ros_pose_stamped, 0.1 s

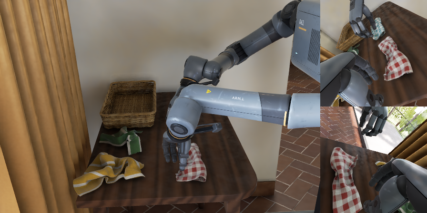R 554 9 112, 1 0 -100, 64 77 0, 31, tips 17 23 124, 26 71 125, 6 71 125, -15 71 121. L 586 255 116, 0 0 -100, -17 98 0, 31, tips 17 -23 123, 26 -70 125, 6 -71 125, -15 -71 121. Base. Camera 646 1064 648, -1 -92 -40, -100 3 -4
right_pose: {position: {x: 0.5542, y: 0.0093, z: 0.1115}, orientation: {x: 0.342, y: 0.940, z: 0.001, w: 0.005}}
right_gripper: {position: 0.0311}
right_thumb: {thumb_x: 0.0169, thumb_y: 0.0232, thumb_z: 0.1238}
right_index: {index_x: 0.0257, index_y: 0.0708, index_z: 0.1246}
right_middle: {middle_x: 0.0056, middle_y: 0.0708, middle_z: 0.1246}
right_ring: {ring_x: -0.0147, ring_y: 0.0708, ring_z: 0.1211}
left_pose: {position: {x: 0.5864, y: 0.2547, z: 0.1163}, orientation: {x: -0.088, y: 0.996, z: 0.001, w: 0.003}}
left_gripper: {position: 0.0311}
left_thumb: {thumb_x: 0.0166, thumb_y: -0.0230, thumb_z: 0.1234}
left_index: {index_x: 0.0257, index_y: -0.0704, index_z: 0.1248}
left_middle: {middle_x: 0.0056, middle_y: -0.0707, middle_z: 0.1247}
left_ring: {ring_x: -0.0147, ring_y: -0.0706, ring_z: 0.1213}
base: {forward: 0.0000, left: 0.0000, turn_left: 0.000}

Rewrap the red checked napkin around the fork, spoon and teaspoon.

right_pose: {position: {x: 0.5599, y: -0.0007, z: 0.1108}, orientation: {x: 0.275, y: 0.961, z: 0.000, w: 0.005}}
right_gripper: {position: 0.0309}
right_thumb: {thumb_x: 0.0170, thumb_y: 0.0229, thumb_z: 0.1239}
right_index: {index_x: 0.0258, index_y: 0.0704, index_z: 0.1246}
right_middle: {middle_x: 0.0056, middle_y: 0.0707, middle_z: 0.1247}
right_ring: {ring_x: -0.0147, ring_y: 0.0708, ring_z: 0.1213}
left_pose: {position: {x: 0.5868, y: 0.2492, z: 0.1141}, orientation: {x: -0.088, y: 0.996, z: 0.000, w: 0.003}}
left_gripper: {position: 0.0312}
left_thumb: {thumb_x: 0.0167, thumb_y: -0.0227, thumb_z: 0.1234}
left_index: {index_x: 0.0256, index_y: -0.0705, index_z: 0.1248}
left_ring: {ring_x: -0.0146, ring_y: -0.0699, ring_z: 0.1212}
